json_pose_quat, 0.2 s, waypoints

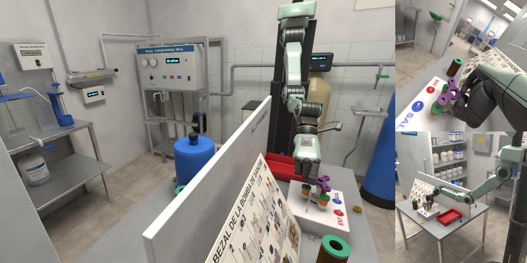R 834 176 136, 12 13 -98, 99 -4 12, 2, tips 22 40 129, 24 69 131, 8 54 76, -13 52 68. Base. Camera 1500 119 576, -80 -46 -38, -48 87 -5
{"arm": {"position": [0.834, 0.176, 0.136], "rotation": [0.004, -0.715, -0.694, -0.089], "gripper": 0.002, "thumb": [0.022, 0.040, 0.129], "index": [0.024, 0.069, 0.131], "middle": [0.008, 0.054, 0.076], "ring": [-0.013, 0.052, 0.068]}, "base": [0.000, 0.000, 0.000]}

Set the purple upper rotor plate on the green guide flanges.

{"arm": {"position": [0.834, 0.176, 0.133], "rotation": [-0.006, -0.715, -0.695, -0.082], "gripper": 0.000, "thumb": [0.023, 0.048, 0.126], "index": [0.026, 0.061, 0.126]}}
